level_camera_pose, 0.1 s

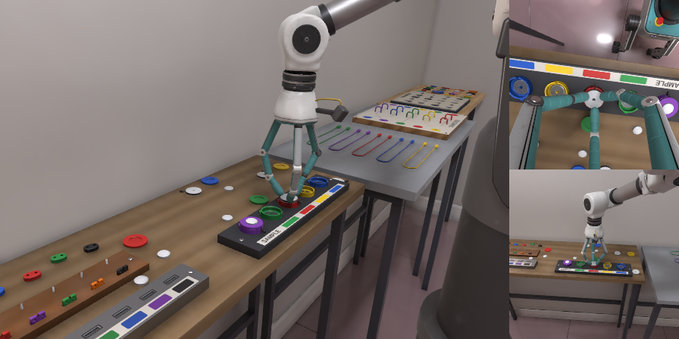R 86 334 766, 0 100 0, -83 1 -56, 21, tips 0 -16 198, 14 9 198, -14 9 199. Base. Camera 374, 2 35 93, 100 -6 0
R522584441500600500417501444021t500500500i500500500m500500500 B500500500

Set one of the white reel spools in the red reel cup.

R522585442500600500417501444006t500513496i484490494m516490494
